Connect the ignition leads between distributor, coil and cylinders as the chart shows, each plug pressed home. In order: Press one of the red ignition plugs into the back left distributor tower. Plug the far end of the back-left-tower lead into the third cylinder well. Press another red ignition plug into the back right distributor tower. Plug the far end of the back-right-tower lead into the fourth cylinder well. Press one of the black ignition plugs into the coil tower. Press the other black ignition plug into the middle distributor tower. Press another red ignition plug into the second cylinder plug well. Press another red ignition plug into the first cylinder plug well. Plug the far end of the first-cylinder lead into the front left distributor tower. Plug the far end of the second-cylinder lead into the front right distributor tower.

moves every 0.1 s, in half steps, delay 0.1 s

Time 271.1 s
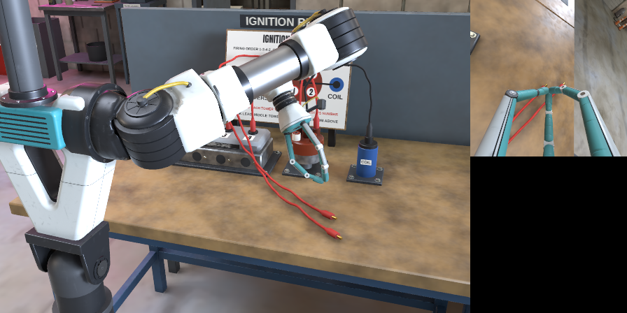C526 R549652522541576448440479423000t500495700i505503700m494504700e543554480

Rt500503498i495497497m505497497
Rt500493499i504502499m496502499
R496498498t500485500i513507500m487507500
Rt500483500i515508500m485508500
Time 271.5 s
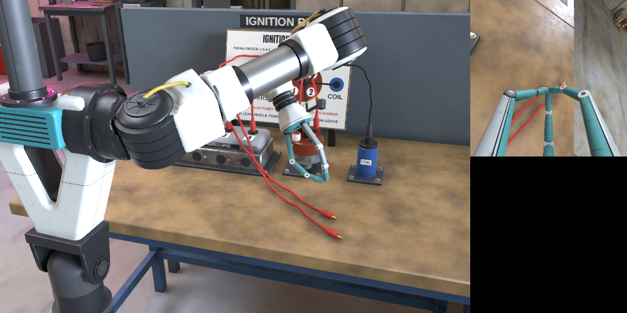C526 R549652522541575448440479423003t500491699i506504699m493504699e542554481

hold
Ri505503500
hold
Ri499500500
R499502496497498500500t500502499i496498499m503499499
R501510492494496500500t500510497i487492495m513493496
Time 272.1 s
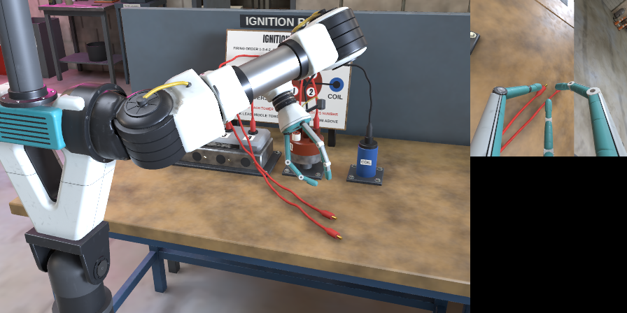C526 R549652522541575448440479423034t500476699i520512700m480512699e542554481

R504520486489492499500t500502500i496498499m504498500
R507530481483488499500t500509498i489493497m511493497
R509538477477486498500t500496502i507504503m493504503
R512544474473484496500
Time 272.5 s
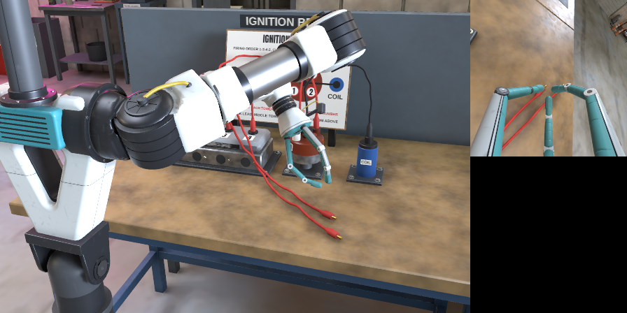C526 R550654520543573446443476422017t500482698i511506697m488507698e542556482

R511544475473484496500
R511540475476484497500
R508534478480486498500t500499500i501501500
R506526482485490497500
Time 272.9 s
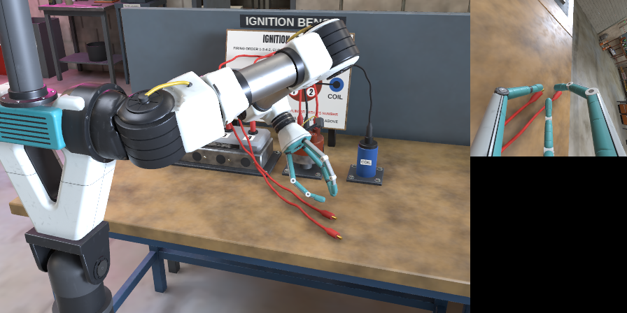C526 R552661516549564440449465421029t500479699i518510699m481511700e540562487

R504518486489494499500
R502510493494496500500
hold
hold
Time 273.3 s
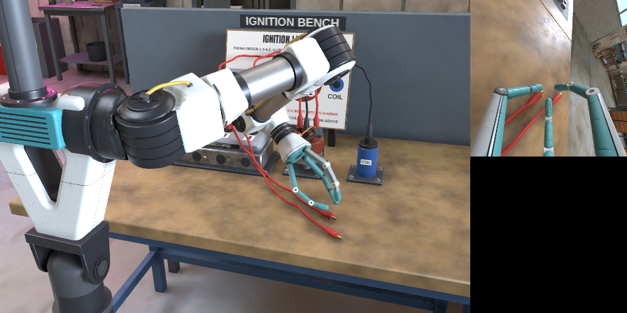C526 R554665514552559438452460422030t500479699i518511699m481511700e540565489

hold
hold
R493502504500504500500
R486508509500508500500e487510522
R482518513500512500500
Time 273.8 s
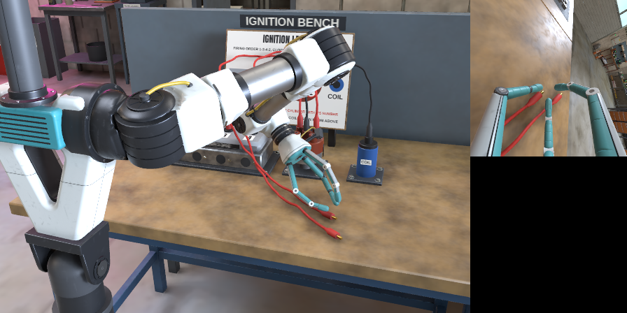C526 R554665514551559438452460422030t500479699i518511699m481511700e539565489

R482524513500514500500
R486526509
R491524505
R502516506
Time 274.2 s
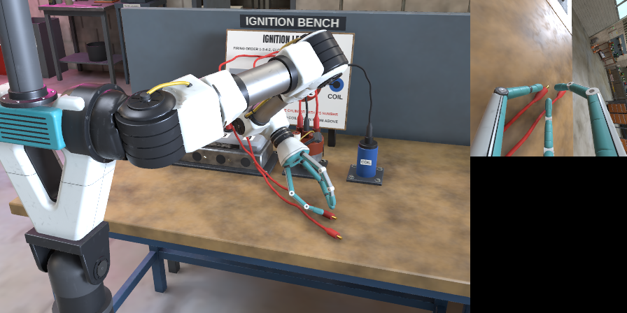C526 R551669516547559434447459425030t500479699i518511699m481511700e537568494

R511508509502502499500
R513502510
R512500511
R508500506
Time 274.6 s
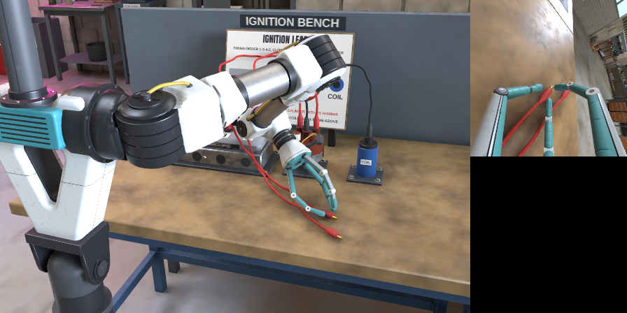C526 R553671517547559434446460426030t500479699i518511699m481511700e536570495

R503504503
R500512500
R497520500
R497518500
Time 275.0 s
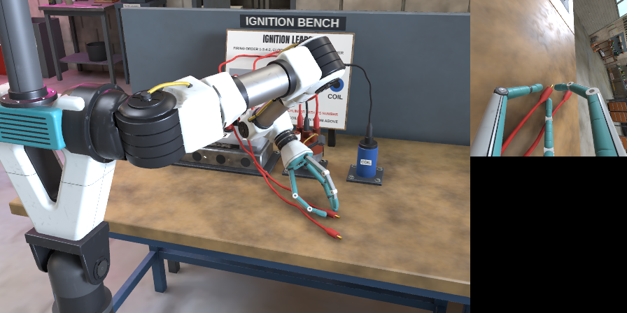C526 R554673518547559434446460426030t500479699i518511699m481511700e536571495

hold
hold
Rt500500501i497498499m502496499
Rt500506498i489494496m510491496
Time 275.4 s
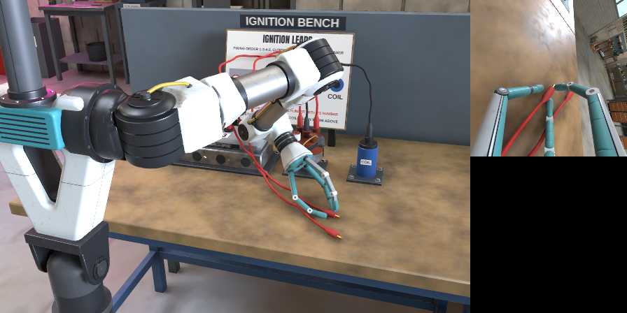C526 R554674518547559434446460426028t500481698i518511699m483513700e536572496

Rt500512496i482489493m518487493
Rt500513496i482490493m518489493
Rt500507498i494496498m511492496
Rt500510497i490495497m513489494
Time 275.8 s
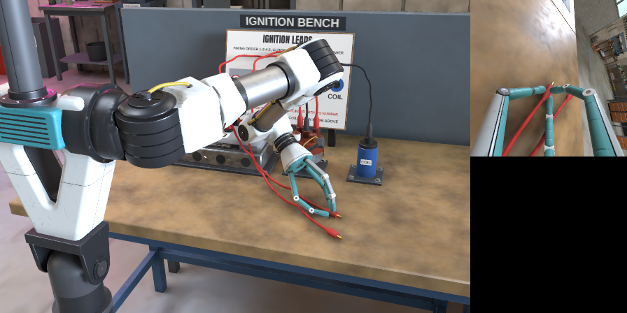C526 R554674518547559434446460426012t500486697i509505696m490508697e536573496

Rt500511497i489494497m513488494
hold
Ri488494496m513487494
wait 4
Rm513486494
hold
hold
R499488496
